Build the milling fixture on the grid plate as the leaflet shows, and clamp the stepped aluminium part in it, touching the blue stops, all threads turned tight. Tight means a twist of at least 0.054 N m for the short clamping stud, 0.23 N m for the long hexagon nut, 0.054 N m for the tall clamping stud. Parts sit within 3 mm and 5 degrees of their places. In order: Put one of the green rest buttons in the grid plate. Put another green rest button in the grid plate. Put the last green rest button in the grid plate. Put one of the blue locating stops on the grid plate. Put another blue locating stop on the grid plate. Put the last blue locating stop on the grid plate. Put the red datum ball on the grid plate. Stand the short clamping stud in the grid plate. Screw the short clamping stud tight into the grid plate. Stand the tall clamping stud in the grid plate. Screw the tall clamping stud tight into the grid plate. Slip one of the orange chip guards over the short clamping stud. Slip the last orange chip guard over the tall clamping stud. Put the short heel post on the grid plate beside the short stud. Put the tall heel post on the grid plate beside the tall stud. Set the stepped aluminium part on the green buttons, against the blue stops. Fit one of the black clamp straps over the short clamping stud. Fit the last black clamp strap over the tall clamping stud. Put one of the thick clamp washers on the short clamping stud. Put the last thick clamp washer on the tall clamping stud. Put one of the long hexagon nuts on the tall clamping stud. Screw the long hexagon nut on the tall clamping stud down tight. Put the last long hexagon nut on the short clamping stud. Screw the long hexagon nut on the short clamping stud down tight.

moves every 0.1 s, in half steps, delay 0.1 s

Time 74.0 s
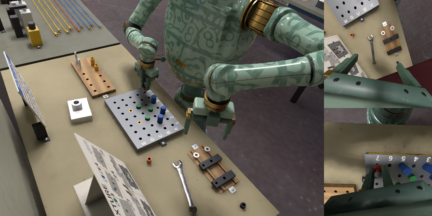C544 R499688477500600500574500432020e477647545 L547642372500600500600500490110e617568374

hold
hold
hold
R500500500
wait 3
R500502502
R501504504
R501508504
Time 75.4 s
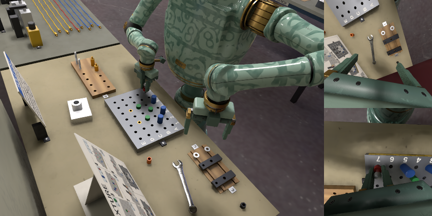C544 R499691478500600500574500432020e478648546 L548642372500600500600500490110e617568374

R502510502
R500510502
R500510502
hold
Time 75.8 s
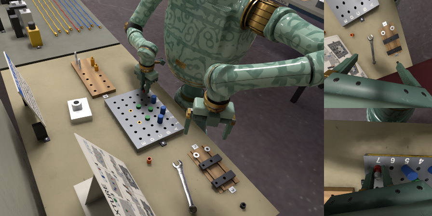C544 R499694478500600500574500432020e479648546 L547642372500600500600500490110e617568374

R502502502500500500511
hold
hold
hold
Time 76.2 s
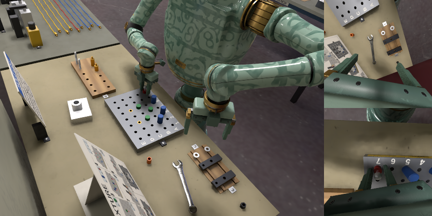C544 R499694478500600500574500432031e479648547 L548642372500600500600500490110e617568374

hold
hold
R500482500
R500462500
R498450500
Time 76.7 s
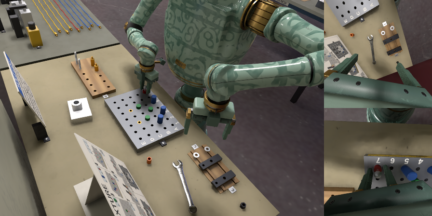C544 R499690478500600500574500432031e478647546 L548642372500600500600500490110e617568374

R494446501
R474448513500496500500
R446456525502494500494e455470521
R416466539502488500500e455462548
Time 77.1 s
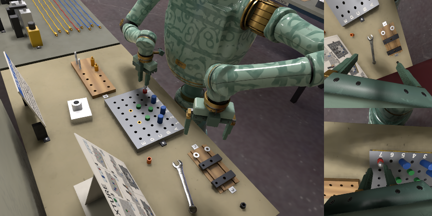C544 R493679480500600500575500434026e470643547 L548642372500600500600500490110e617568374

R396474550502482500500e461454569
R384480554502478502500e471452577
R382486554500476502500e480454571
R382492554500474500500e487458566
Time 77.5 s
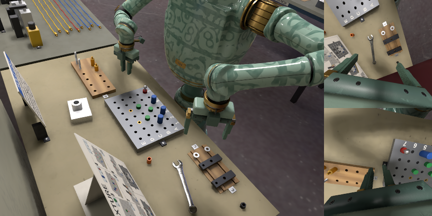C544 R469674492500600500585500447025e464633562 L548642372500600500600500490110e617568374

R382494554502472500500e491460555
R382496554502474502500e495464544
R384500554500474502500e497472533
R384502554500474502500e497480523
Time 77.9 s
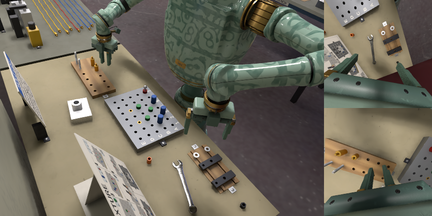C544 R443673504501600500594499465025e463625573 L547642372500600500600500490110e617568374

R382506553500478502500e496488511
R384512552502484502500e495496497
R392518551502488502500e495504487
R422522536
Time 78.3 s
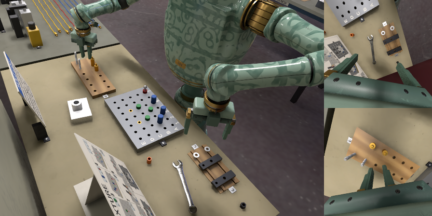C544 R418676515501600500597499477025e461624573 L547642372500600500600500490110e617568374

R453524522
R479516508
hold
R502500500500498502500
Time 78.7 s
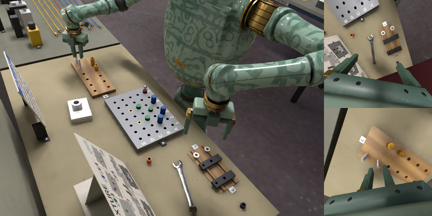C544 R411679518500600500598500478025e461625571 L547642372500600500600500490110e617568374

hold
hold
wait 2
R502516500
R504532499500502500500
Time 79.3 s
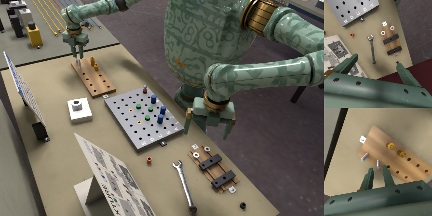C544 R412679518500600500598500479025e461626571 L547642372500600500600500490110e617568374

R502542500
R500546500
R500544500
R500536500
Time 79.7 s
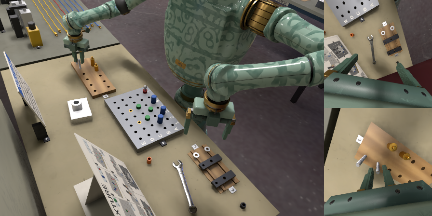C544 R412689518500600500598500478025e464630568 L547642372500600500600500490110e617568374

R502520500
hold
R500500502
hold
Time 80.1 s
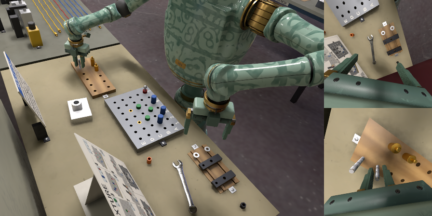C544 R412693518500600500598500478025e464631567 L548642372500600500600500490110e617568374

R500500500500500500474
hold
hold
hold
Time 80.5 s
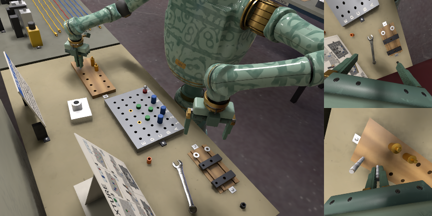C544 R412693518500600500598500478008e464631567 L547642372500600500600500490110e617568374

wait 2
R500484502e501500504
R502468502
R504460497
R508456490500496500500
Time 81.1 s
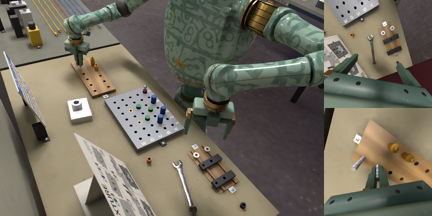C544 R412687518500600500598500478008e464629569 L547642372500600500600500490110e617568374

R530458467500478500500
R554464444500458500500
R564474434500440498500e496508478
R564480432502428498500e498514470
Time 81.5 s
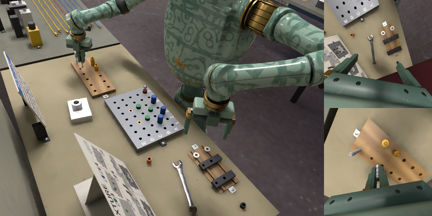C544 R420680509499600500600501500008e462628568 L547642372500600500600500490110e617568374

R560486435502424500500e497516466
R555490440500422500500e497516466
R552492445500422498500e499516465
R550492447500424498500e501514463
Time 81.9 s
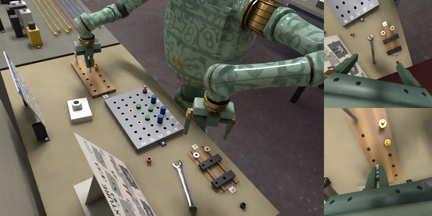C544 R433678495499600500583500556008e461632560 L547642372500600500600500490110e617568374

R548494447500424500500e501514463
R549494449500422500500e502516461
R547494450500422500500e504516458
R547494450500424498500e503514456
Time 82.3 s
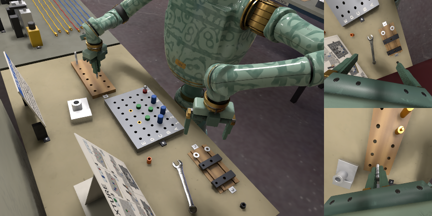C544 R443676484500600500538500593008e462635551 L547642372500600500600500490110e617568374

R545496452500424500500e505514456
R545498452500424500500e507514456
R545496452500424500500e509514453
R545496452500422500500e512512451
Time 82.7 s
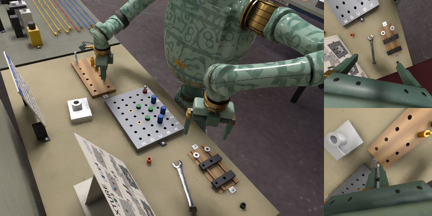C544 R453676473500600500480500598008e463638541 L548642372500600500600500490110e617568374

R547498452500422500500
R549498449500424500500e501498453
R549498449500424500500e500498451
R548498447500422500500
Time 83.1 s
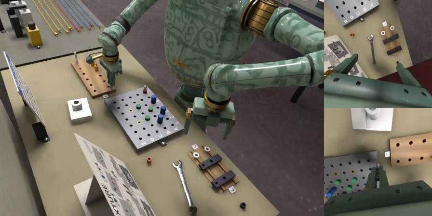C544 R463676462499600500428499570008e464639530 L548642372500600500600500490110e617568374

R552500445500422500500
R554500442500424500500e513496442
R557502439500424500500e516494438
R562504434500424500500e531500432
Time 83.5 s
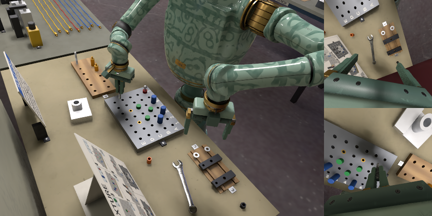C544 R475676449500600501402499518008e468638517 L548642372500600500600500490110e617568374

R570506424498432500500e548504425
R575510419498446500500e556500423
R566518432498470500500e554498436
R549524449498490498500e546500456
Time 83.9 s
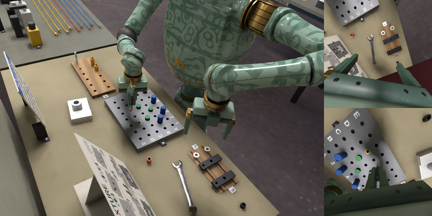C544 R490678433500600501404500472008e479638500 L548642372500600500600500490110e617568374

R527528472
R509528492
R500518502
hold
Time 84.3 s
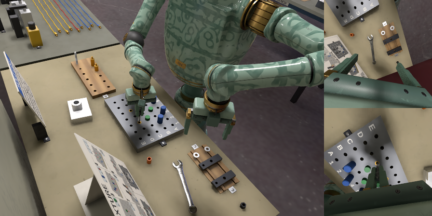C544 R495684428500600500405500470008e483639498 L547642372500600500600500490110e617568374

hold
R500500500500500502500
hold
hold
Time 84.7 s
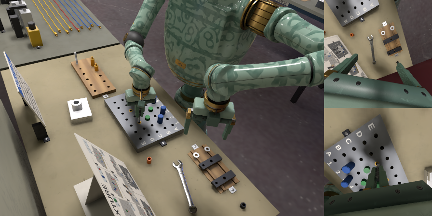C544 R495685428500600500405500470008e483639498 L548642372500600500600500490110e617568374

hold
R502500502
R503502504
R503502504
R502502502
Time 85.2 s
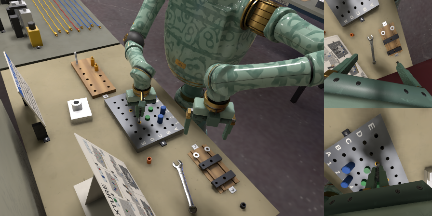C544 R495685428499600500405499470008e483639499 L548642372500600500600500490110e617568374

R502504502
R502508502500498498500
R500510500
R500508500500500500500
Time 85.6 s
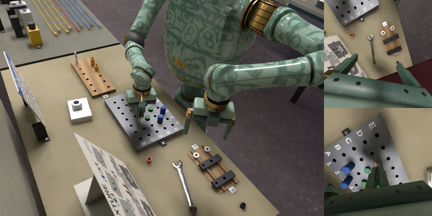C544 R495687428500600500405500470008e483640499 L548642372500600500600500490110e617568374

hold
hold
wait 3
R500504500
R500506500500508500500
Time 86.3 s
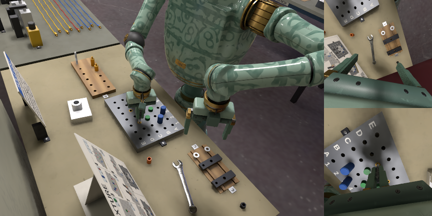C544 R495687428500600500405500470008e483640499 L548642372500600500600500490110e617568374

R500504500500550500500
R500500500498594502500
R500500500498614502500e531518504
R500500500498616500500
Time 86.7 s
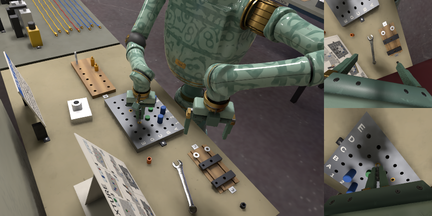C544 R495688428501600500401501517008e487642499 L548642372500600500600500490110e617568374

R498500498498616500500
R498500498498618502500
R498498498498618502500e547514499
R498498498498616500500
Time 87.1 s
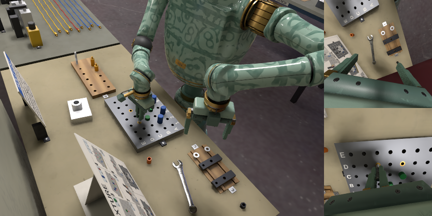C544 R496689428501600500451500587008e496645499 L548642372500600500600500490110e617568374

R498498500498616500500e524504499
R498498500498618500500e502500502
R498498500498616500500e498500500
R498498500498616500500e496500501
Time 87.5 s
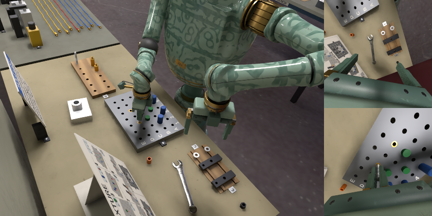C544 R496689428501600501537499593008e499646499 L548642371500600500600500490110e617568374

R498498500496616501500e495500503
R498498500496616501500e496500503
R498498500498618500500e504502501
R498498500496618501500e500502502
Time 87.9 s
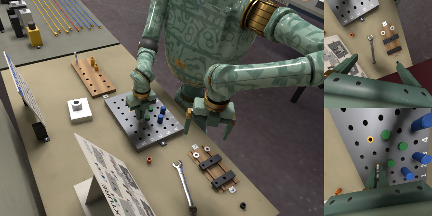C544 R496689428501600501595499530008e500645498 L548642372500600500600500490110e617568374

R498498500496616503500e499502504
R498498500496616503500e498502502
R498498502496616503500e495502505
R498498502496616503500e499502504
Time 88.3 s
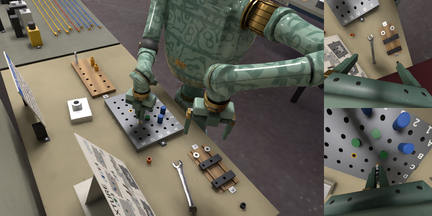C544 R495689428501600501583500445008e499646499 L548642372500600500600500490110e617568374

R498498502496618503500e502502502
R500498500498618502500e496500501
R500498500498616500500e500500500
R500498500498608500512e502502502
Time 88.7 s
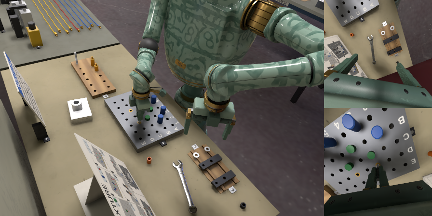C544 R495689428501600501510501400008e499646499 L548642372500600500600500490110e617568374

R500498500498570502500
R500500500498518502500
R500500502500460500500
R500500502500414500500e460490504
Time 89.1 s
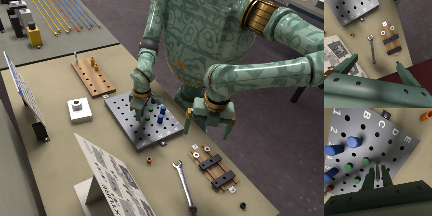C544 R495689428500600500474500403020e499646499 L548642372500600500600500490110e617568374

R500500502502394500500
R498500502502390502500
R500500500502392500500
R502500500502392500500
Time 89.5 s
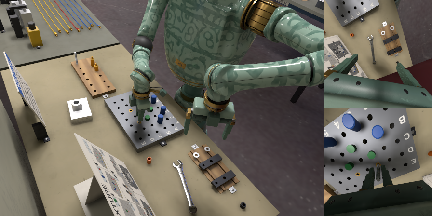C544 R495689428500600500550500414020e490643499 L547642372500600500600500490110e617568374

R500500502502392500500
R498500502502392500500
R500498500502392500500
R502500500502392500500
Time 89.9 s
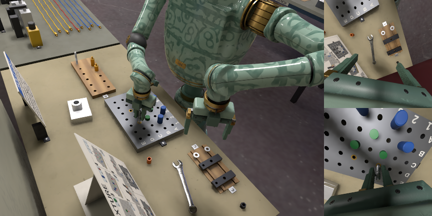C544 R495689428500600500599500488020e484640499 L547642372500600500600500490110e617568374

R500500500500392500500
R500498502500392500500
R500498502502392500500
R500500500502392500500
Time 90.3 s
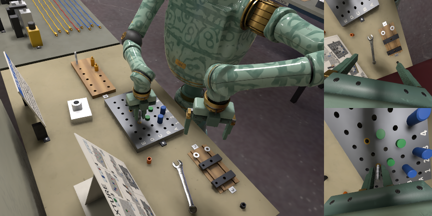C544 R495689428500600500582500557020e479637498 L548642372500600500600500490110e617568374

R500500500502392500500
R500498500502392502500
R500500502500392502500
R500500502500392500500e492496500
